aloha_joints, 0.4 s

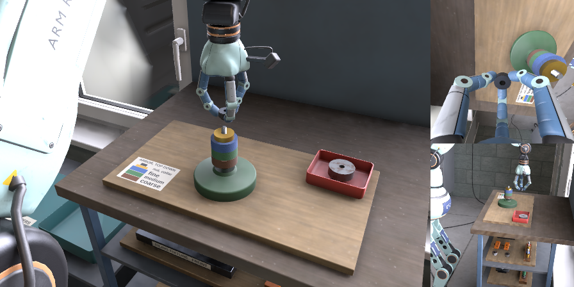R joints -8 30 89 -2 53 -151, 533 72 127, 1 -1 -100, -94 35 -1, 24, tips 0 -20 146, 18 11 146, -17 10 146. Torso joints 285. Base. Camera -65 -233 494, 73 40 -55, 47 -88 -3
[-0.137, 0.530, 1.558, -0.032, 0.919, -2.629, 0.17, 0.000, -0.020, 0.146, 0.018, 0.011, 0.146, -0.017, 0.010, 0.146, 0.285, 0.000, 0.000, 0.000]

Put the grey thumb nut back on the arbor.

[-0.096, 0.319, 1.795, -0.023, 0.896, -2.862, 0.07, 0.000, -0.008, 0.141, 0.002, 0.002, 0.137, -0.003, 0.001, 0.138, 0.285, 0.000, 0.000, 0.000]
